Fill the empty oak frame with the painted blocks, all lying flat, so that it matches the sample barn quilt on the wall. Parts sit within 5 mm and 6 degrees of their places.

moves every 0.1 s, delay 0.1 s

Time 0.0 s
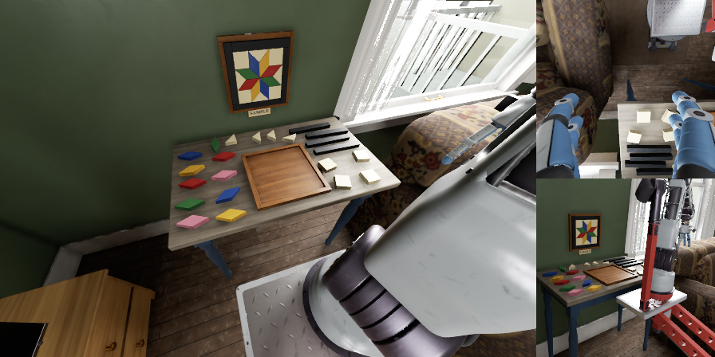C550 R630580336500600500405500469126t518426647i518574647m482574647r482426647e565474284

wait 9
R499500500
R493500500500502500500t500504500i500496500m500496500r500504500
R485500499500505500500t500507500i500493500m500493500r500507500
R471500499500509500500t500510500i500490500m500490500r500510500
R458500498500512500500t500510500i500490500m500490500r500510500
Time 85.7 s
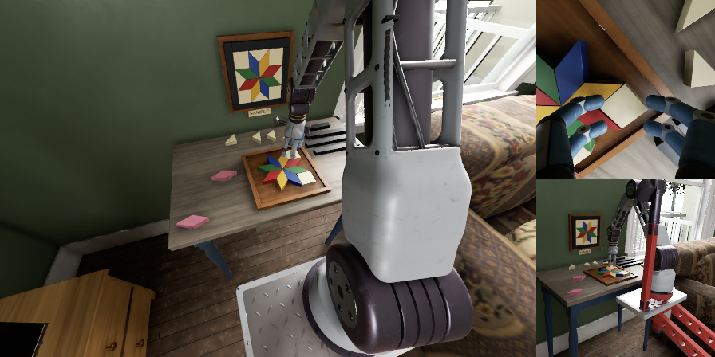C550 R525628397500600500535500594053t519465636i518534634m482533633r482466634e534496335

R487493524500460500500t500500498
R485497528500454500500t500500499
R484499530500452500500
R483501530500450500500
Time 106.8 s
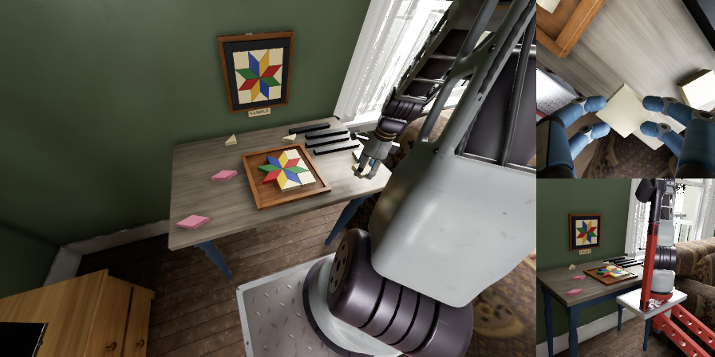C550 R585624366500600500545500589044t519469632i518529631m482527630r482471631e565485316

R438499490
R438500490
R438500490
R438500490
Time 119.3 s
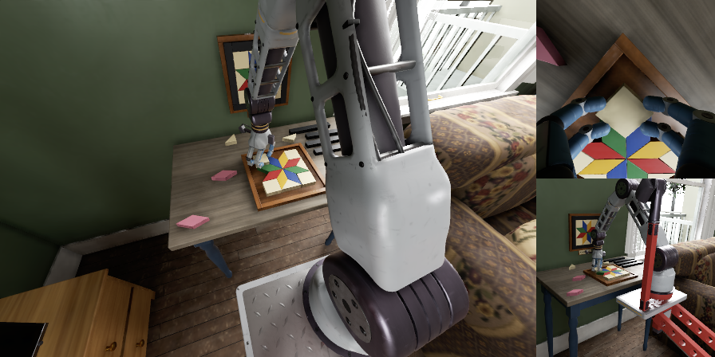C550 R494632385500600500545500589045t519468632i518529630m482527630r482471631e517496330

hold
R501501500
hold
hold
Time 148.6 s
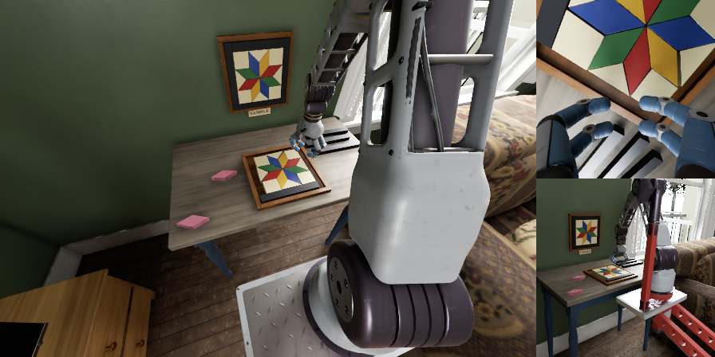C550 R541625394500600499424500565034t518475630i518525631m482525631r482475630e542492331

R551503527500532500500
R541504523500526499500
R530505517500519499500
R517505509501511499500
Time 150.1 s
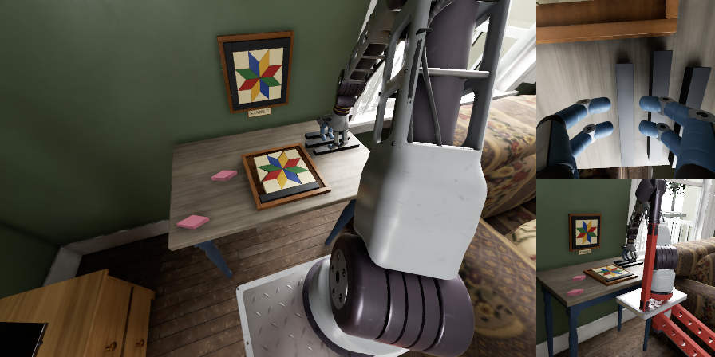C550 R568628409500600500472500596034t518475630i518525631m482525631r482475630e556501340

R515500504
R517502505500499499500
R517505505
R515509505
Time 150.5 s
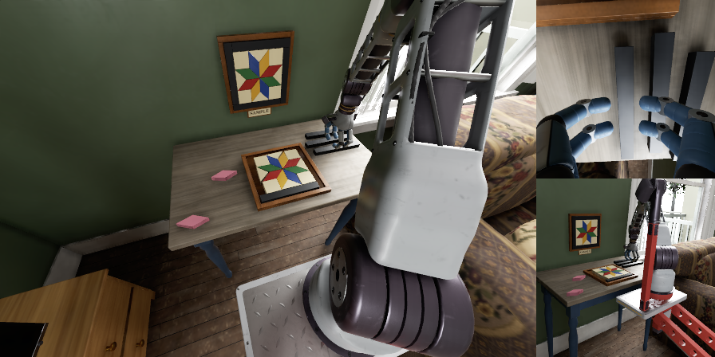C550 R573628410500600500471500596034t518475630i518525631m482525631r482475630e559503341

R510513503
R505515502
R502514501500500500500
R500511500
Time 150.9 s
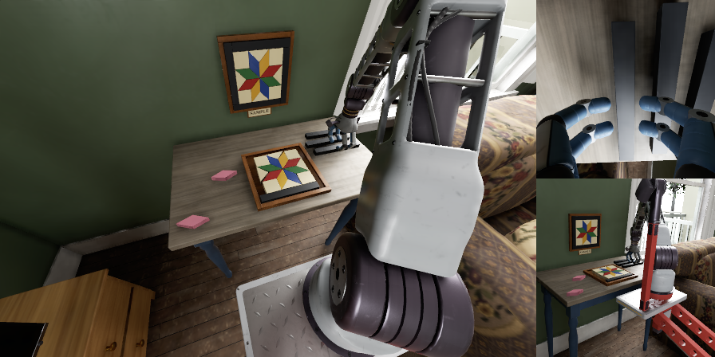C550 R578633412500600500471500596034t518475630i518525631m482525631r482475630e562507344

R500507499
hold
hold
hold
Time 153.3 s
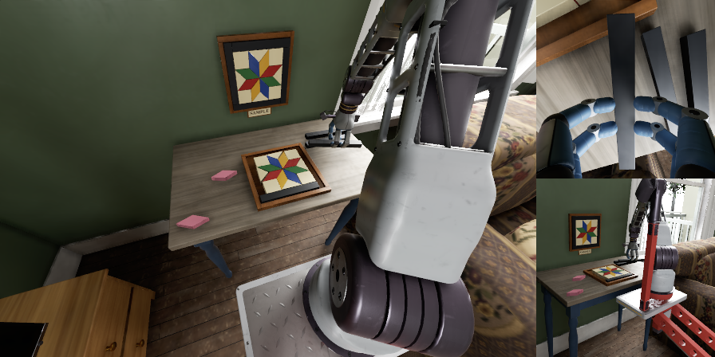C550 R569624403501600500511499599021t518480630i518518630m482518630r482481631e557498337

R461500463499552501500t500507496i500488493r500514493
R461501464500551500500i500487493m500487493r500515493
R463502466500548500500t499508496i500486493m500486493r500516492
R471503472500540500500i500485492m500485492
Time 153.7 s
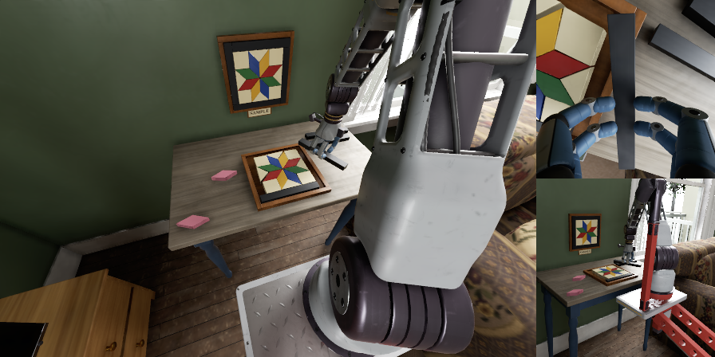C550 R552624387501600500577499564021t519480630i518518630m482518630r482481631e549490328

R479504480500529501500t500509495r500517491
R488503488499517501500t500510495i500484491m500484491r500518490
R494502494499507500500
R498501499500502500500t500511494i500482490m500482490r500519489
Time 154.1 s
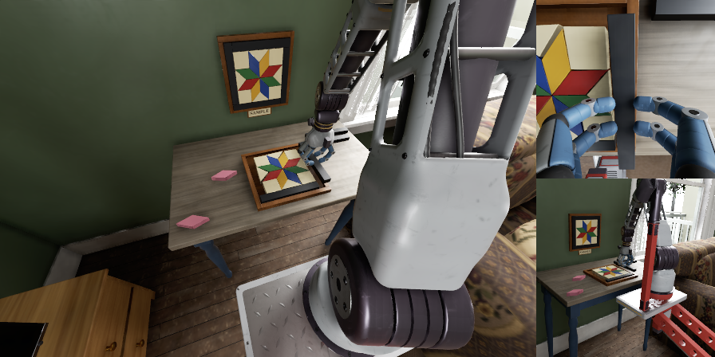C550 R545626379500600500595500531021t518480630i518518630m482518630r482481631e544487324

R500500500i500482489m500482489r500520488
hold
hold
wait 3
R500502501
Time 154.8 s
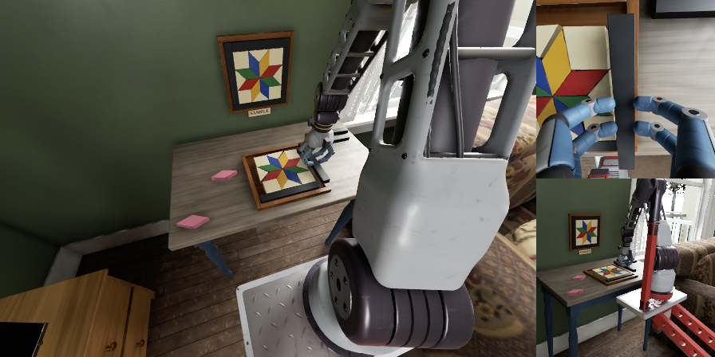C550 R544626379500600500595500531021t518480630i518518630m482518630r482481631e544487324

R500504502
R501507503
R501508503500499500500
R500507502
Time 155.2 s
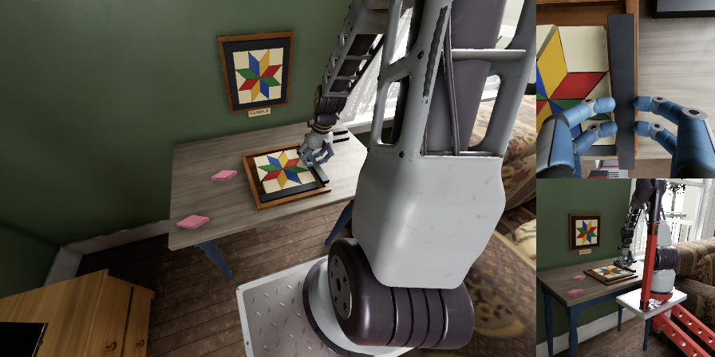C550 R545628380500600500595500531021t518480630i518518630m482518630r482481631e544488326

R499505501
R497503499
R496501498
R495499498
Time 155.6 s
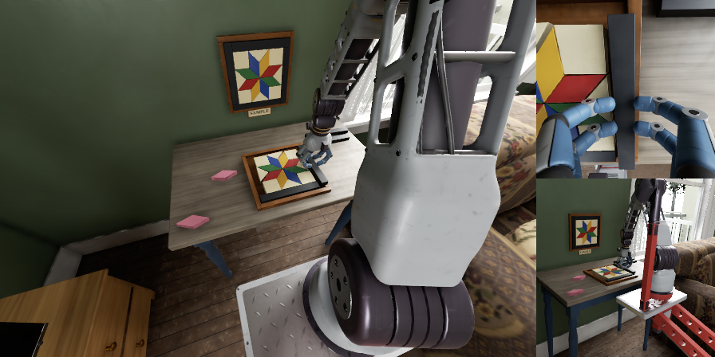C550 R544630380500600500595500531021t518480630i518518630m482518630r482481631e544490328

R495500499
R496500499
R498501500
R499503500
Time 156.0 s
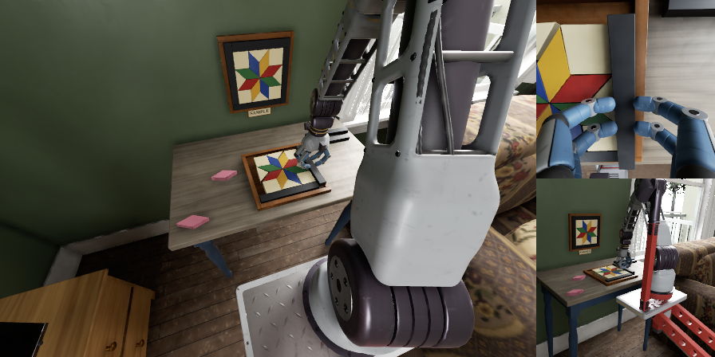C550 R542630379500600500595500531021t518480630i518518630m482518630r482481631e543489327

R500506500
R500505500
R500503500
hold
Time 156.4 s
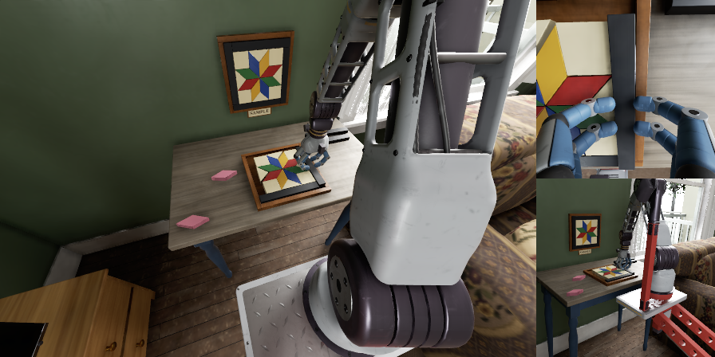C550 R542632380500600500595500531021t518480630i518518630m482518630r482481631e543490329

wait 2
Rt500506497i500490495m500490496r500511495
Rt500500499i500499500m500499500r500501500
R500499500t500499500i500501500m500501500r500499500
R500498500
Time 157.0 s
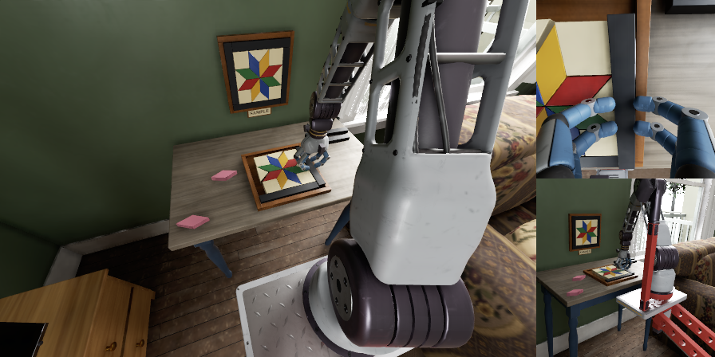C550 R542633379500600500595500531021t518480630i518518630m482518630r482481631e543490329

R501495501500499500500t500498500i500502500m500502500r500498500
R502492503500497500500t500496500i500505500m500505500r500496500
R505488510500489500500t500496501i500506501m500506501r500495500
R508485520500479500500m500505500
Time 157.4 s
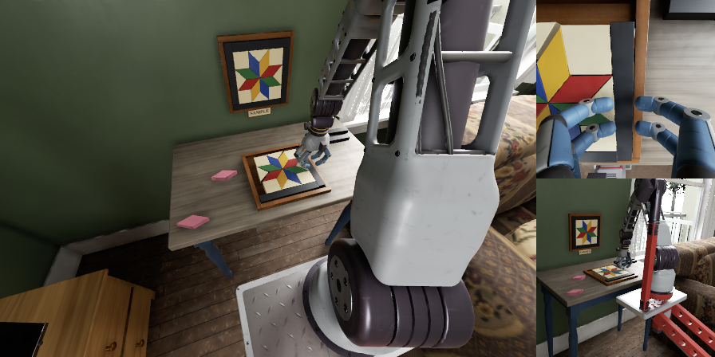C550 R543630381500600500594500535027t518477630i518520630m482521630r482478631e543490328

R513488531500467500500i500503500
R517494540500456500500i500502500
R520498545500451500500m500501500
R521500547500449500500
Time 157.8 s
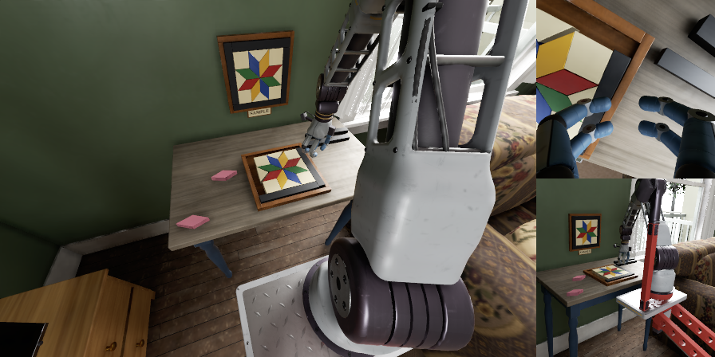C550 R549625395500600500561500579033t518475631i518525631m482524630r482475631e545492331

R521502546500449500500
R519503543501451500500
R516504535501460500500
R512505526500471500500
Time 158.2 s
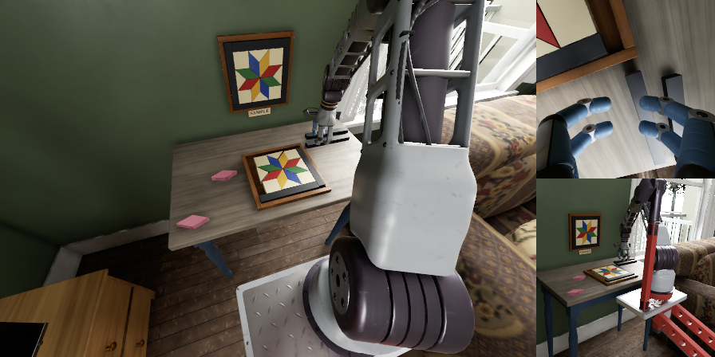C550 R557626415500600500492500600034t518475631i518525631m482525630r482475631e550502342

R506505515500483500500
R503503507501493500500
R501501502
hold
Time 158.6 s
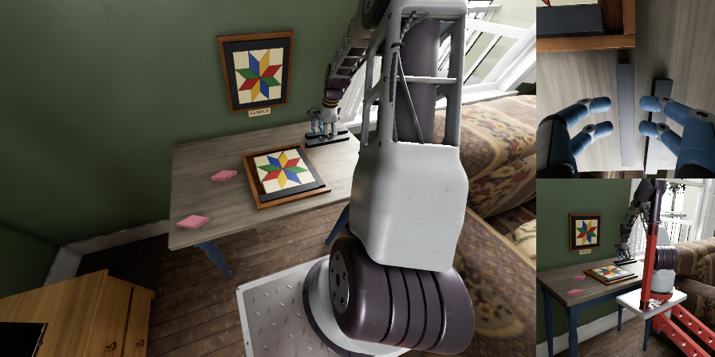C550 R560628421500600500470500595034t518475631i518525631m482525630r482475631e552508347

hold
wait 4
R502500501
R505500502
R511500503
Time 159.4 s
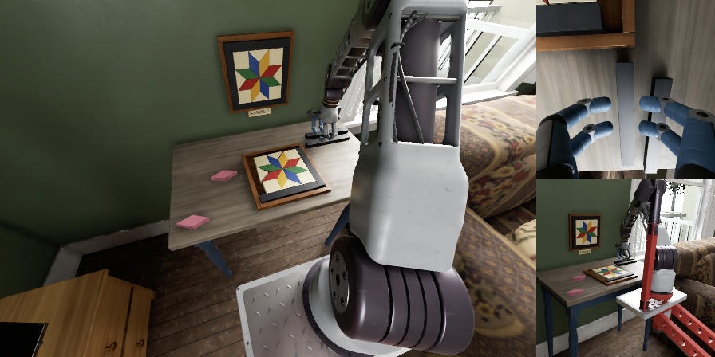C550 R560628421500600500470500595034t518475631i518525631m482525630r482475631e552508347

R515501504500499500500
R518502506
R518504506
R515509504
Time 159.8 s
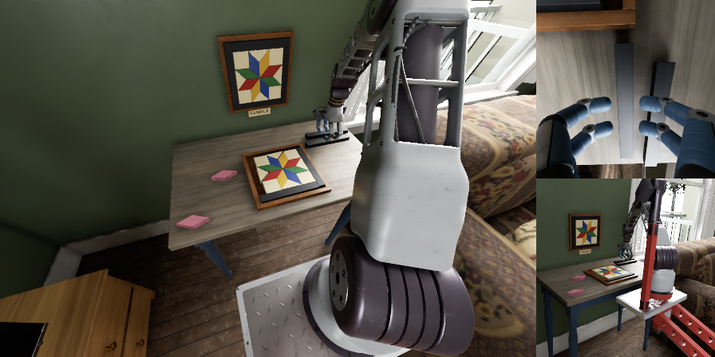C550 R567628423500600500469500595034t518475631i518525631m482525630r482475631e555510348

R509513503
R505515502
R502515501
R500511500
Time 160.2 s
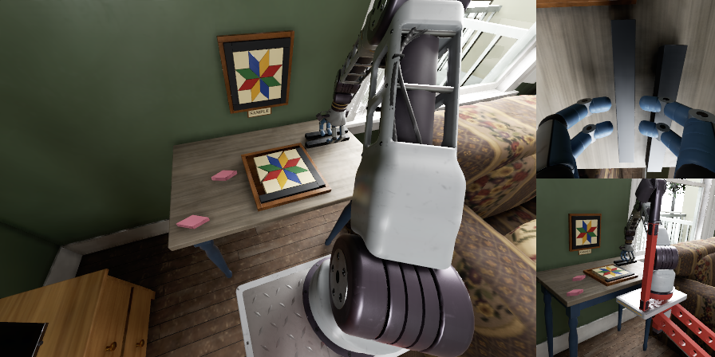C550 R571634424500600500469500595034t518475631i518525631m482525630r482475631e558514350

R500507500
hold
R500501500
hold
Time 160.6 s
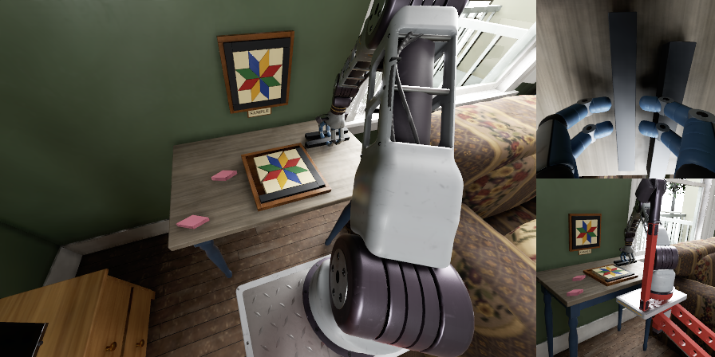C550 R571637424500600500469500595034t518475631i518525631m482525630r482475631e558516352

hold
Rt500504500i500496500m500497500r500504500
Rt500505500i500495500m500495500r500505500
Rt500505500i500495500r500505500
Rt500503500i500495500m500495500r500505500
Rt500502500i500495500m500495500r500505500
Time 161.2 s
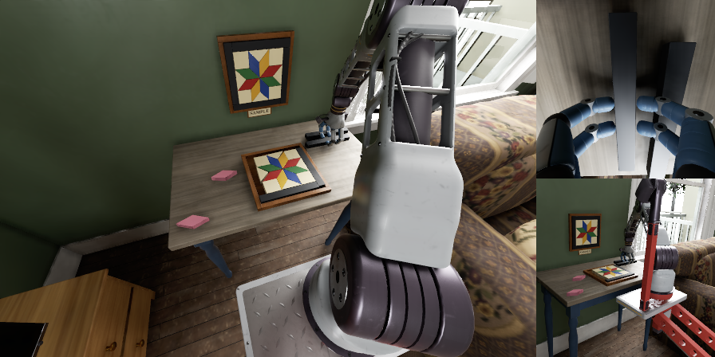C550 R570637425500600500469500595025t518479631i518521631m482521630r482479631e558515352

Rt500497500i500500499m500498500r500501500
Rt500502497i500492496m500493497r500508496
Rt500508495i500485492m500486492r500515491
Rt500513493i500480489m500480488r500521487
Rt500510495i500483491m500484491r500519490
Rm500483491r500519490
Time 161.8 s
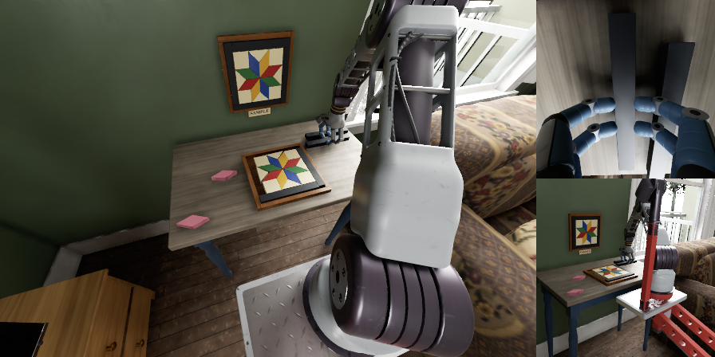C550 R570636425500600500470500595021t518481630i518518630m482518630r482481630e558515352

Ri500482490m500482490r500520489
Rt500511494i500481489
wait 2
R500497500
R500492500
R499483500
R497477499
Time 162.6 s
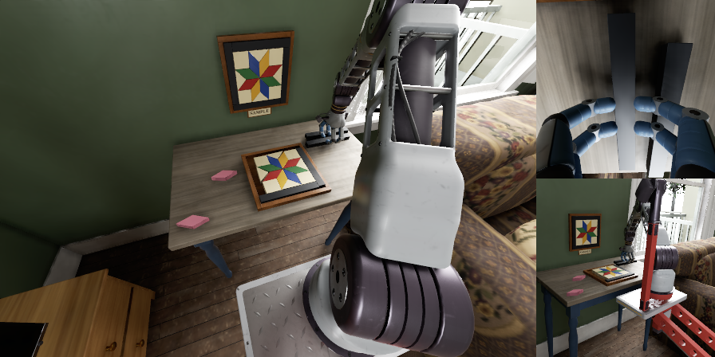C550 R570635424500600500469500595021t518481630i518518630m482518630r482481630e558514351

R488476496
R477481492
R464487488
R454494485
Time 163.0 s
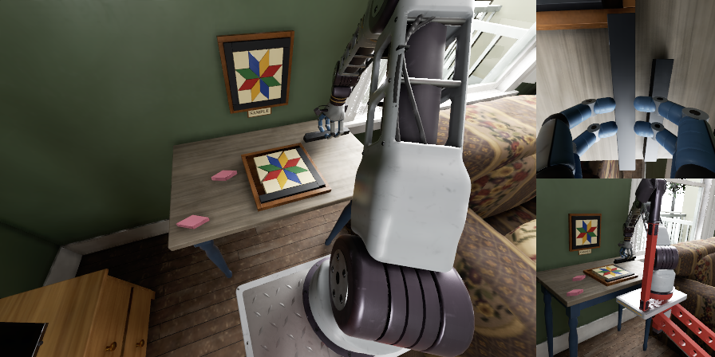C550 R565626423500600500469500595021t518481630i518518630m482518630r482481630e555508347

R446498483
R443499481
R443500481
R443500481
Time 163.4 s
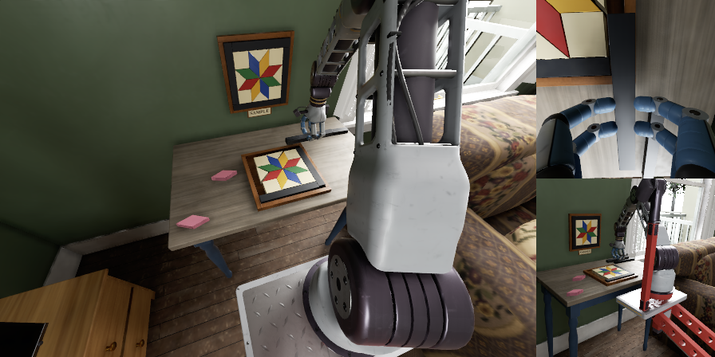C550 R543624415500600500469500595021t518481630i518518630m482518630r482481630e543502342

R445501481
R449502482
R458503486
R469503490
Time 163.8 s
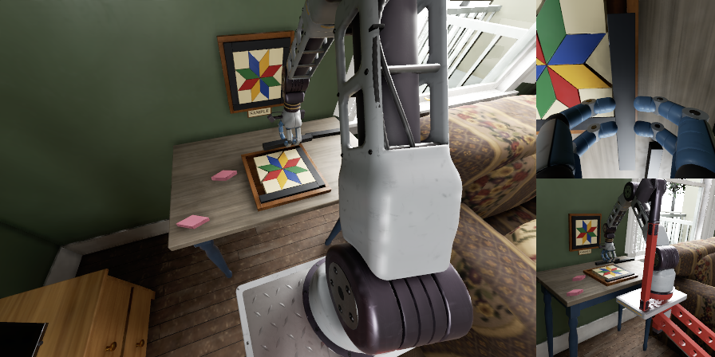C550 R519625406500600500469500595021t518481630i518518630m482518630r482481630e531499338

R483504494
R493503498
hold
hold
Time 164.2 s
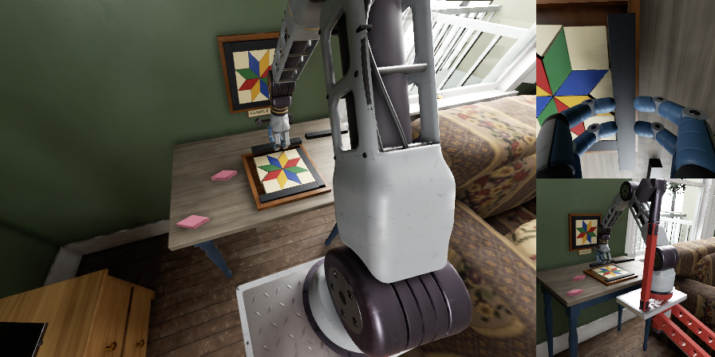C550 R510626403500600500469500595021t518481630i518518630m482518630r482481630e526499337

hold
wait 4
R499501500
R498503500
R497507501
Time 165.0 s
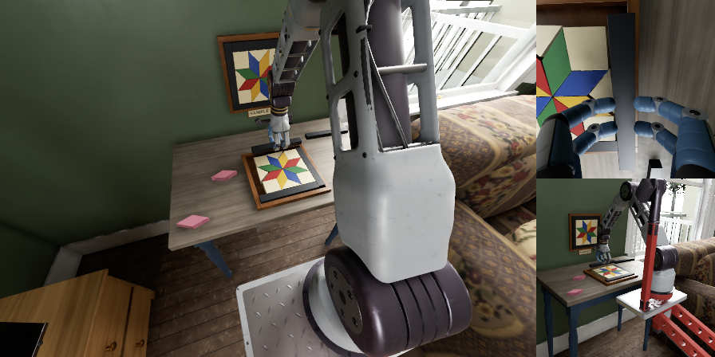C550 R510626403500600500469500595021t518481630i518518630m482518630r482481630e526499337

R497509501
R498508500
R500505499500500501500
R501502497
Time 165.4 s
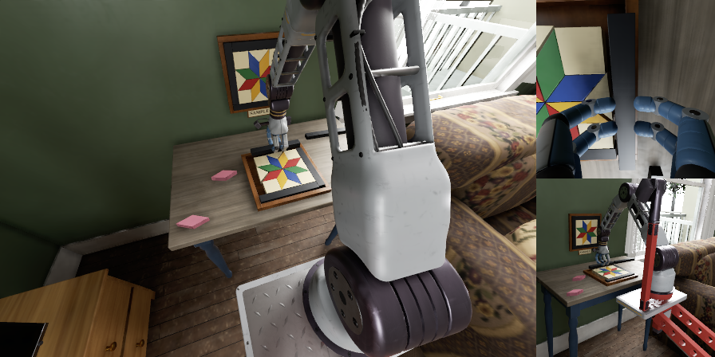C550 R509630403500600500469500595021t518481630i518518630m482518630r482481630e525501339

R502500495
R502500495
R502500495
hold
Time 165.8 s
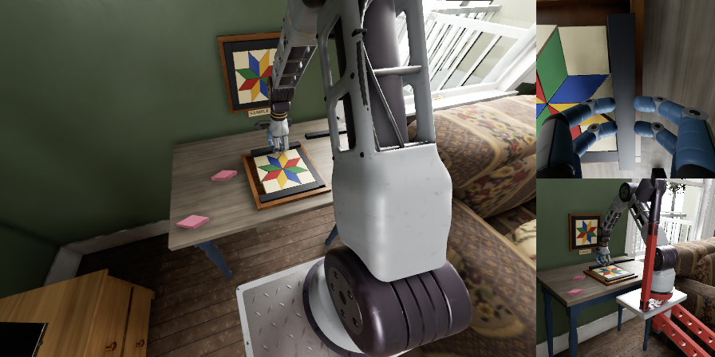C550 R510630402499600500469500595021t518481630i518518630m482518630r482481630e526500338

R500501498
R500504499
R500505500
R500505500
